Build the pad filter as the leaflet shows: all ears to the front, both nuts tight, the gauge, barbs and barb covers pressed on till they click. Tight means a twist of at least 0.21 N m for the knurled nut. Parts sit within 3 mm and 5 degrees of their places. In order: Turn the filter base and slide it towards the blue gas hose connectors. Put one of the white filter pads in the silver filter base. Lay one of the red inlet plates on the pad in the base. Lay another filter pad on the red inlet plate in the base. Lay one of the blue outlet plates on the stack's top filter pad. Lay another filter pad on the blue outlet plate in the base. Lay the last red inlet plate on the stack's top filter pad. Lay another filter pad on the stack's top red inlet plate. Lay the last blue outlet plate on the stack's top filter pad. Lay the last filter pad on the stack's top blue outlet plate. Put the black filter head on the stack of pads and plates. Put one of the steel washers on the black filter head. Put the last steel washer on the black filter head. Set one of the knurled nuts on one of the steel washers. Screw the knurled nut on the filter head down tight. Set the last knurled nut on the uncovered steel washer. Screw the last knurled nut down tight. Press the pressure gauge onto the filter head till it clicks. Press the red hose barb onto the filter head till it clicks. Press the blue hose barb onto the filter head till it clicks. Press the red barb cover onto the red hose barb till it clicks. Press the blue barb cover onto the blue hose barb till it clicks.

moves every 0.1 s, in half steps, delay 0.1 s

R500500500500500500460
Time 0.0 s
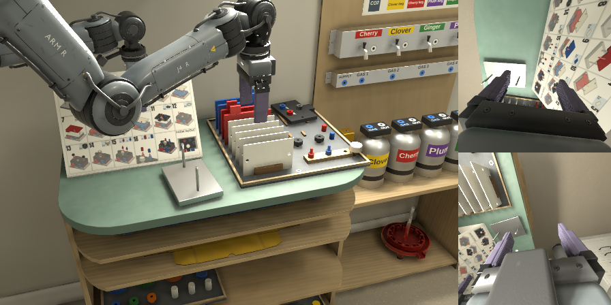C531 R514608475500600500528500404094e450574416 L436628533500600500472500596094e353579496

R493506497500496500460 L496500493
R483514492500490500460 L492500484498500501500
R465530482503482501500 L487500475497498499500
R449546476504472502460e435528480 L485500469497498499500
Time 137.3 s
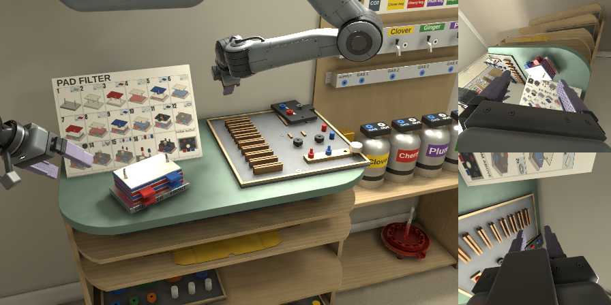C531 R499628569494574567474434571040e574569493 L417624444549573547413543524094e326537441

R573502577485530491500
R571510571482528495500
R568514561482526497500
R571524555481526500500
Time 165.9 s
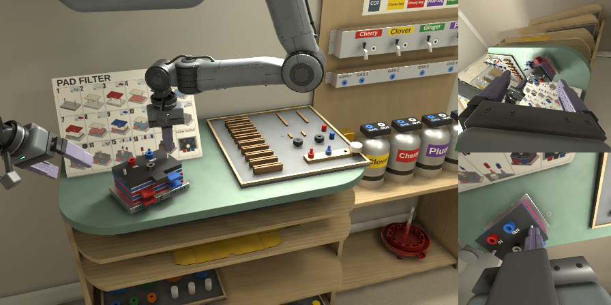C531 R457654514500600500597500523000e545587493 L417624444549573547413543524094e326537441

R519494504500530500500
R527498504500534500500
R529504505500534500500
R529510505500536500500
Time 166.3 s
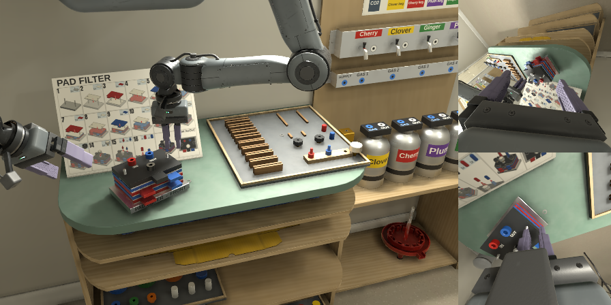C531 R461653515500600500600500503026e548586492 L417624444549573547413543524094e326537441

R527514504500536500500
R524522504500536500500
R518530503500536500500
R513536501500536500500
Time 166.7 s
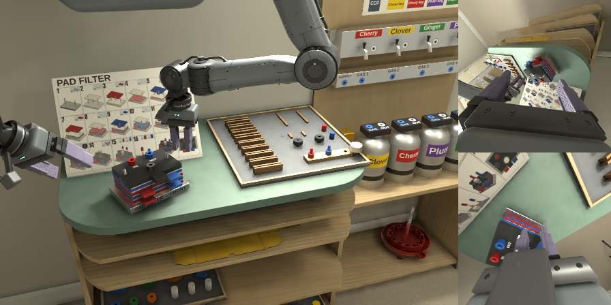C531 R467656516500600500597500475027e552584488 L417624444549573547413543524094e326537441

R509542504500536500500
R507548503500534500500
R504552500500534500500
R503552501502534499500
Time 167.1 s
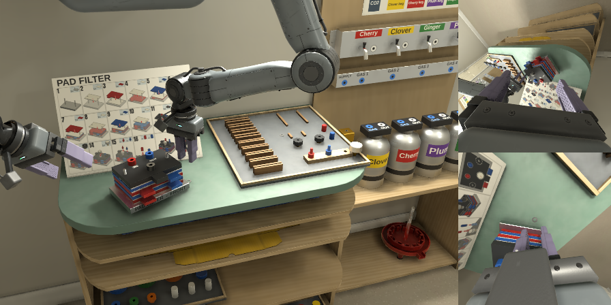C531 R470665516500600499586500450027e549584482 L417624444549573547413543524094e326537441

R503548501502532499500
R503536501500524500500
R501522497500516500500
R500510500
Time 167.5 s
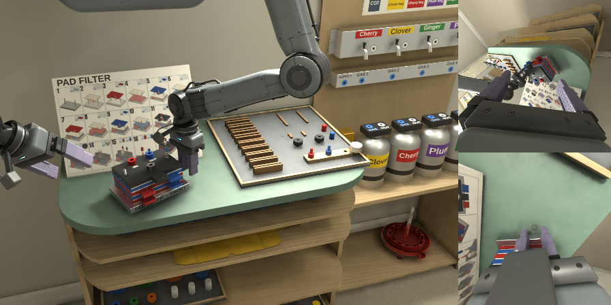C531 R470675516500600500572500431027e543585477 L417624444549573547413543524094e326537441

R501502502501502502500
R501500502
R499500498500500500500
hold
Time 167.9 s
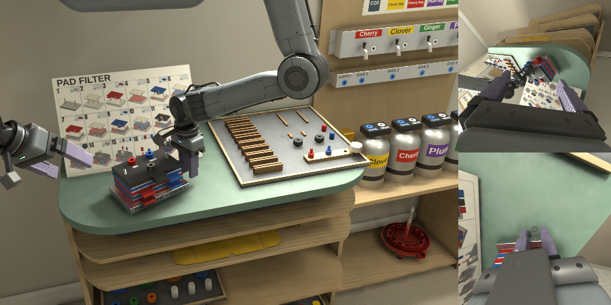C531 R470677516500600500570500428027e542585476 L417624444549573547413543524094e326537441

R500500500
hold
hold
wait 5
R500512500
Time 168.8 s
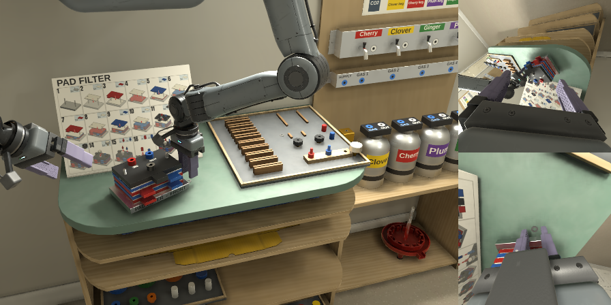C531 R470677516500600500570500429027e542585476 L417624444549573547413543524094e326537441

R498524501
R498526501e490504504
R498522501
R501518502
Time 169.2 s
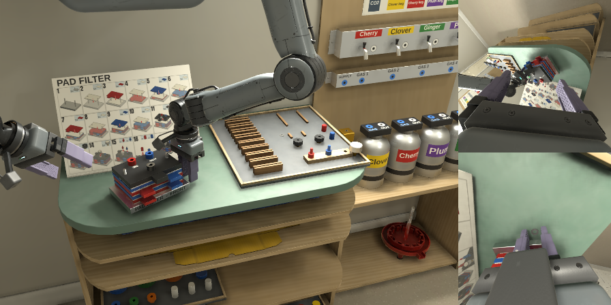C531 R470681516500600500570500429027e540586476 L417624444549573547413543524094e326537441

R500512500
hold
hold
R500502500500500500497
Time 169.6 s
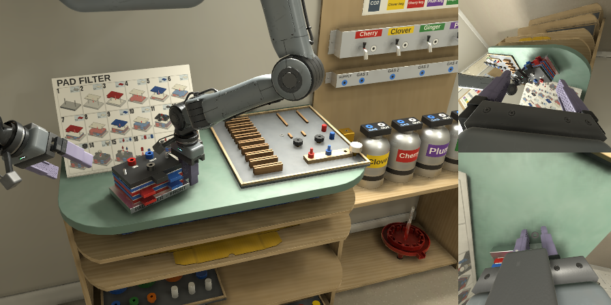C531 R470683516500600500570500429027e539586477 L417625444549573547413543524094e326537441

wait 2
R500502500500500500496
hold
R501502502500500500497
hold
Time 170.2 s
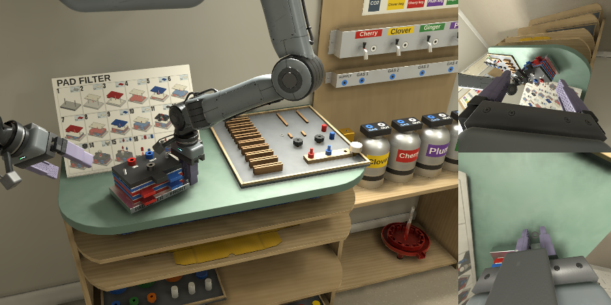C531 R470683516500600500570500429020e539586477 L417624444549573547413543524094e326537441

R498502501500500500497
hold
R500502500500500500497
hold
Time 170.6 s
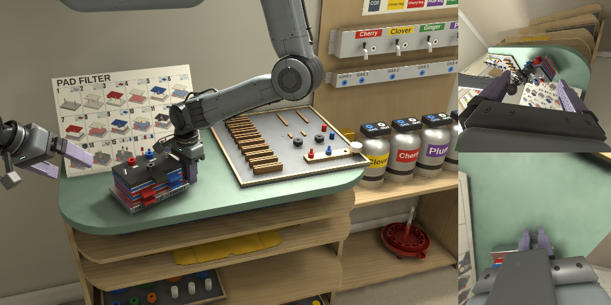C531 R470683516500600500570500429016e539586477 L417624444549573547413543524094e326537441

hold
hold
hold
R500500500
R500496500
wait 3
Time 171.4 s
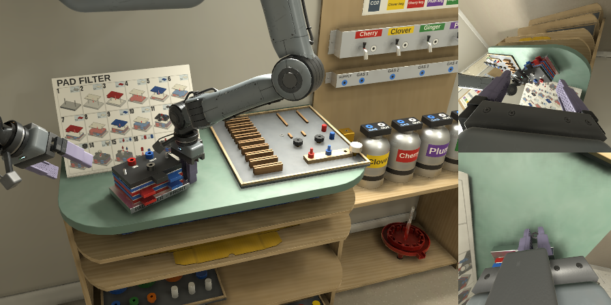C531 R470683516500600500570500429016e539586477 L417624444549573547413543524094e326537441

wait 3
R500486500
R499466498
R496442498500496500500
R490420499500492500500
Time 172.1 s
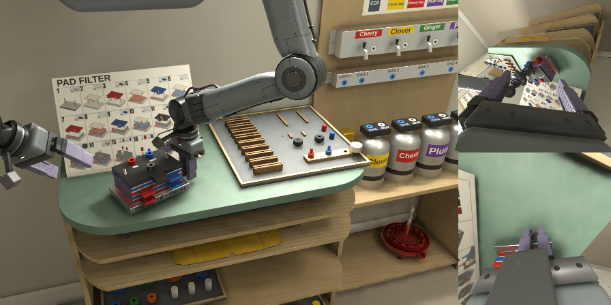C531 R470678516500600500570500429016e541586477 L417624444549573547413543524094e326537441

R484408501500490500500
R476408499500488500500
R459426495500488500500
R444452493499488498500
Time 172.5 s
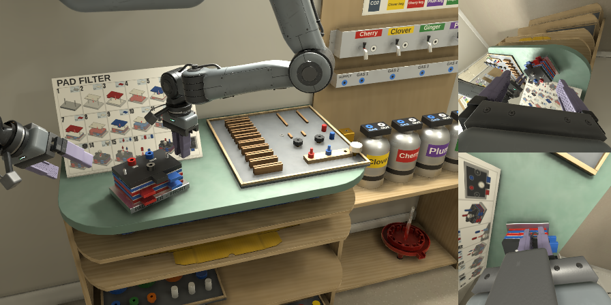C531 R465658516500600500576501435016e548585486 L417624444549573547413543524094e326537441

R448484493499492498500
R466508495500496500500
R486510497
hold
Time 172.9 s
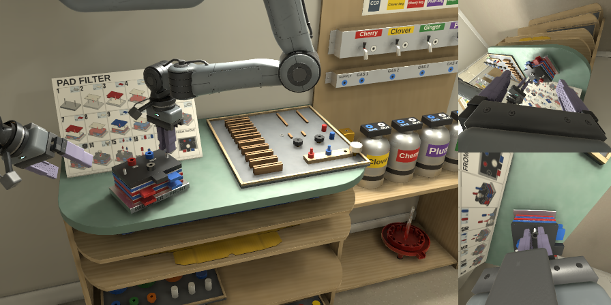C531 R456656515500600500579500439016e542588495 L417624444549573547413543524094e326537441

hold
hold
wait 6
R500506500
R500510500
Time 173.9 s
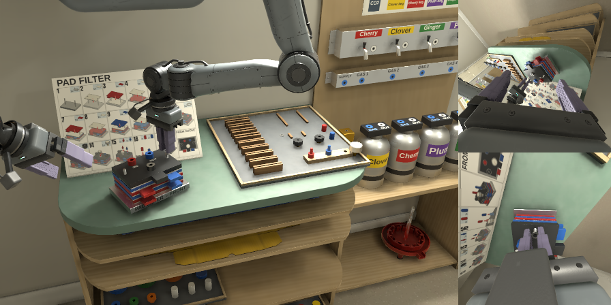C531 R456656515500600500579500439016e542589495 L417624444549573547413543524094e326537441

R499514498
R500518500
R502518499
R502518499
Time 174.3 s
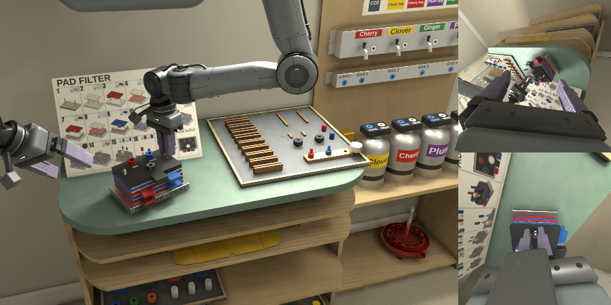C531 R456659515500600500579500439016e541589493 L417624444549573547413543524094e326537441

hold
R500502500500500500497
R500500500500500500509
hold
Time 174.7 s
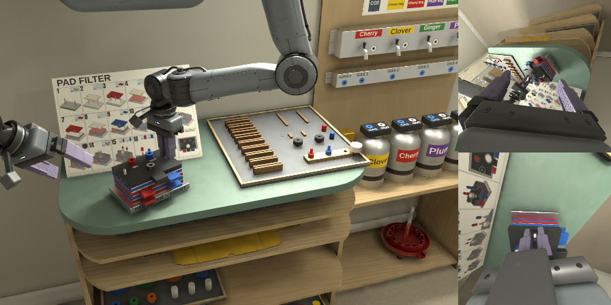C531 R456661515500600500579500439015e540589492 L417624444549573547413543524094e326537441

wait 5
R500500500500500500510
hold
hold
hold
R500492500
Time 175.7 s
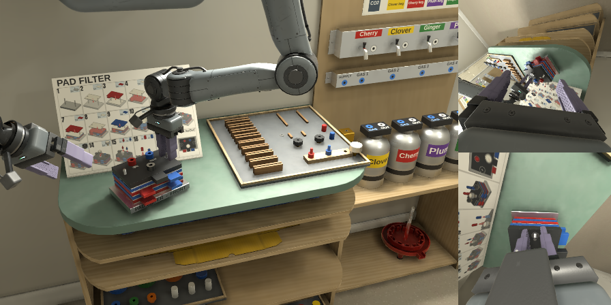C531 R456661515500600500579500439025e540589492 L417624444549573547413543524094e326537441

R500476500
R516468514500504500503
R543472534500512500500
R566482551499518498500
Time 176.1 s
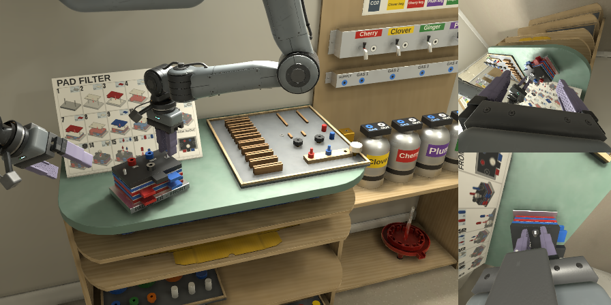C531 R457657516500600500578500438025e542588493 L417624444549573547413543524094e326537441

R576496560500520500500
R580506563500520500500
R585508562500520500500
R585508567502522499500
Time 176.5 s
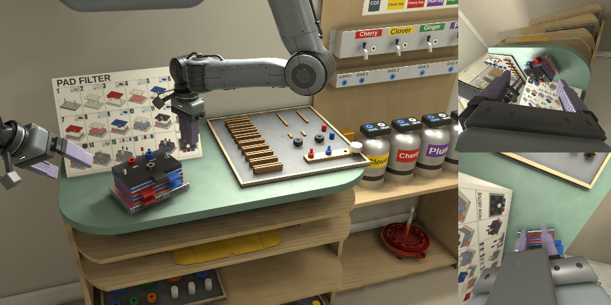C531 R471655527500600500570500428028e546584479 L417625444549573547413543524094e326537441

R585508567502522499500
R584508568502520499500
R584510565502520499500
R585510567502522499500
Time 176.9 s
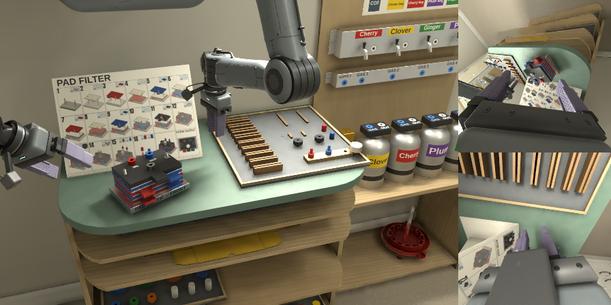C531 R492656542500600500556500417028e532583464 L417624444549573547413543524094e326537441

R584508565500522500500
R582508566500520500500
R581508567499520498500
R581508567501520497500
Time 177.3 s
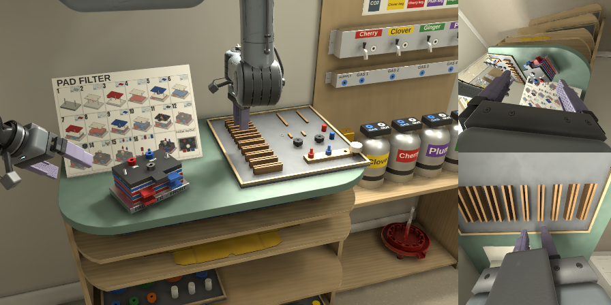C531 R511658556499600500542500409028e515587468 L417624444549573548413543524094e326537441

R584508568502522499500
R583512563500522500500
R579518564500520500500
R573534558502518499500
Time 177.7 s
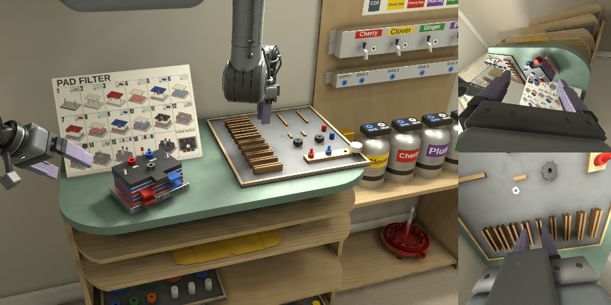C531 R530661570499600499527500404028e510592484 L417624444549573547413543524094e326537441

R562556548501516497500
R543560534501512497500e514504555
R527548521502508499500e511502536
R514528507500504500500
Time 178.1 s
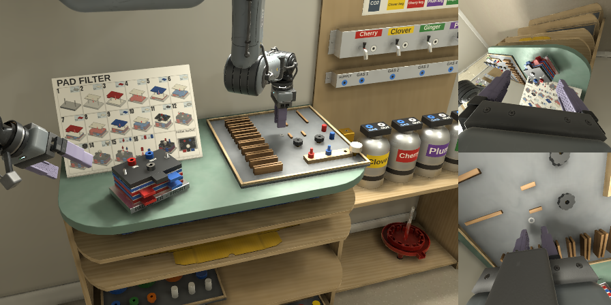C531 R543671581500600500515500401028e511593500 L417624444549573548413543524094e326537441

R503512505
hold
R499500498
hold
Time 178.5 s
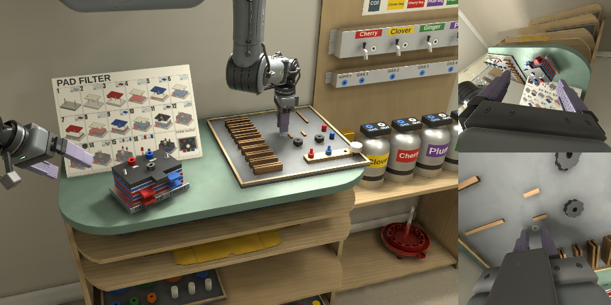C531 R545675582500600499513499401028e512593503 L417624444549573547413543524094e326537441

hold
hold
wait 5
R500512500
R499524498
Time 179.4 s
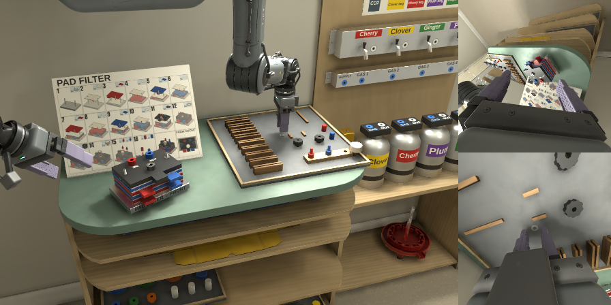C531 R545675582500600500513500401028e512593502 L417624444549573547413543524094e326537441

R499526498
R498522501
R501514502502500499500
R500510500
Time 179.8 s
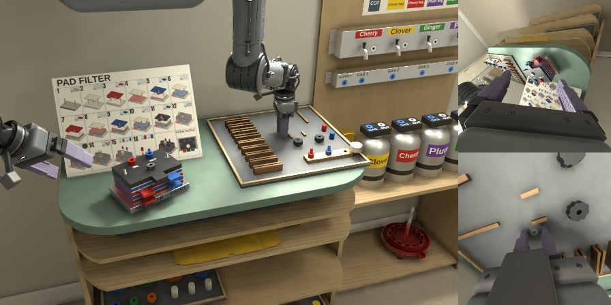C531 R545680582500600499513500401028e512593504 L417624444549573547413543524094e326537441

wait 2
R499502498500500500497
hold
R499502498500500500496
hold
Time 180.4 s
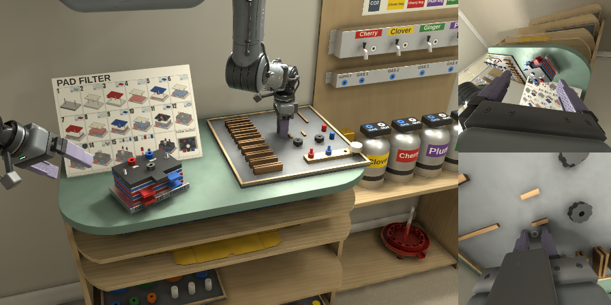C531 R545681582500600500513500401028e512593504 L417625444549573547413543524094e326537441

R500502500500500500497
R500502500
R500502500500500500497
hold
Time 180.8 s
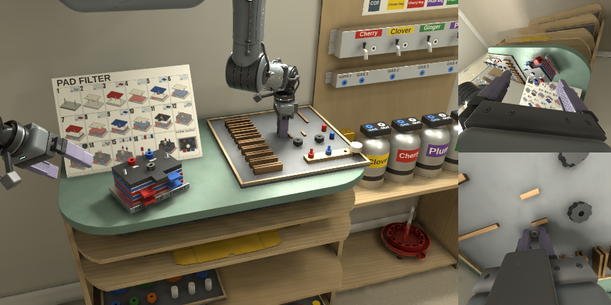C531 R545681582500600500513500401021e512593504 L417624444549573547413543524094e326537441

R500502500500502500497
hold
R500502500500500500500
hold
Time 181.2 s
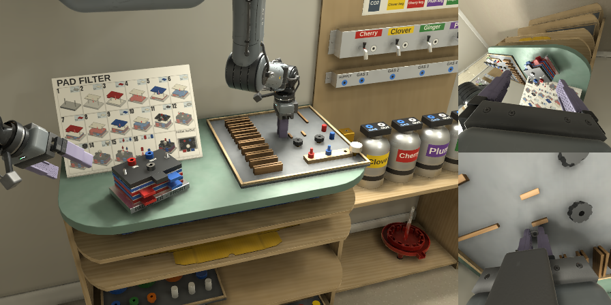C531 R545681582500600500513500401016e512593504 L417624444549573547413543524094e326537441

hold
R499498498
R499496498
hold
R501498502
hold
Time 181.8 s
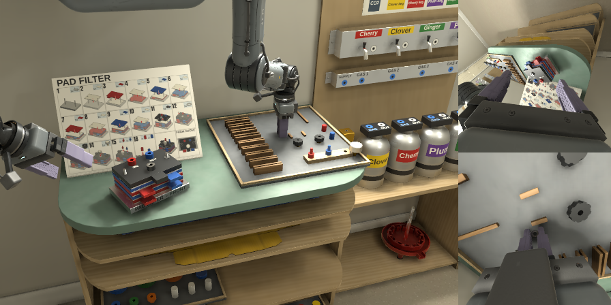C531 R545680582500600500513500401016e512593504 L417624444549573547413543524094e326537441

hold
R500482500
R495464496500498500500
R472452478500486500500
R444448457500472500500
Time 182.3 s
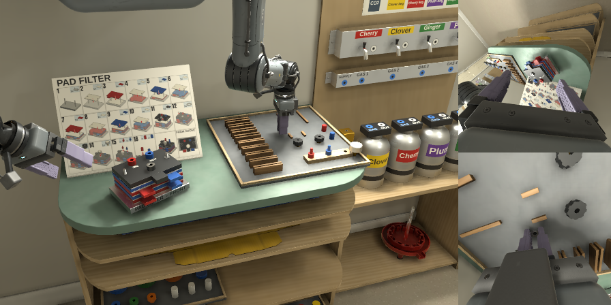C531 R545676582500600500513500401016e512593502 L417624444549573547413543524094e326537441

R426456440500464500500
R419468436500462500500
R415480433498462501500
R414486432498462501500
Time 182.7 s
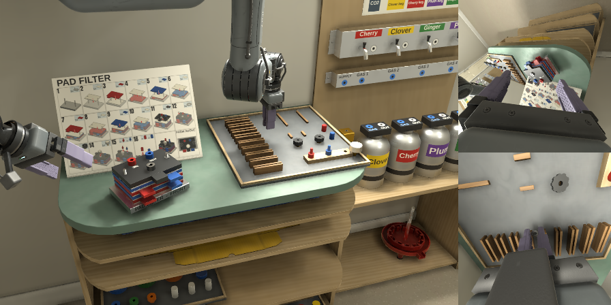C531 R530667570501600501537500407016e510592484 L417624444549573547413543524094e326537441

R414488432500462500500
R415488433500464500500
R413488434498464501500
R413486434498462501500
